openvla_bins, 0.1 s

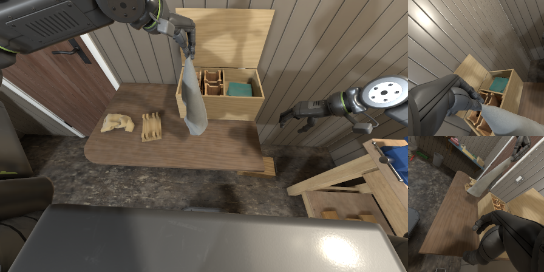R 295 -30 457, 0 54 84, -88 -40 26, 42, tips 13 12 104, 20 66 105, 6 67 105, -8 34 55, -18 33 50. L -41 -227 382, 13 39 91, -60 76 -24, 0, tips 10 -37 105, 19 -42 106, 4 -42 107, -9 -36 47, -18 -35 43. Base. Head 3 57. Camera 613, 0 -54 -84

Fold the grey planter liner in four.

129 128 128 128 128 128 133 128 128 128 128 128 128 128 128 128 128 128 128 128 128 128 129 128 128 128 128 128 0 128 128 128 128 128 128 128 128 128 128 128 128 128 128 128 128 128 128 128 128
